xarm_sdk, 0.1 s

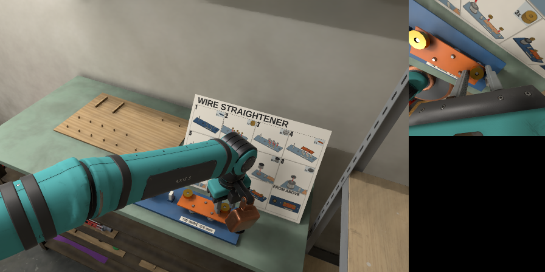R 439 -451 59, 0 0 -100, 41 -91 0, 39. Camera -41 -347 763, 74 -4 -67, 1 -100 7
arm.set_servo_cartesian([439.2, -450.6, 59.1, -180.0, -0.1, 24.4])
arm.set_gripper_position(301)

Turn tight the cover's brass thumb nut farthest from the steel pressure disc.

arm.set_servo_cartesian([439.0, -450.3, 62.7, -180.0, -0.2, 24.4])
arm.set_gripper_position(312)
